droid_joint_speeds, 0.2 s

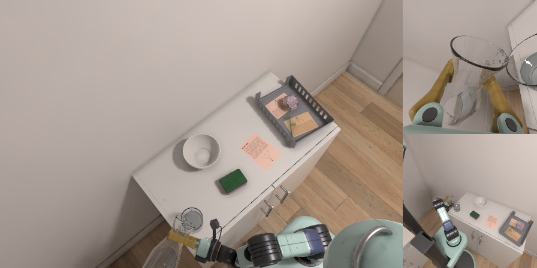R joints -62 45 131 34 -83 71, 360 305 943, 87 48 -6, 9 -27 -96, 53. Torso joints 661. Camera 137 300 1965, 39 -26 -88, -64 -77 -6

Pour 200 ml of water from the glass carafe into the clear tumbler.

[0.04, 0.20, -0.04, -0.06, -0.20, 0.40, 0.57, 0.000]
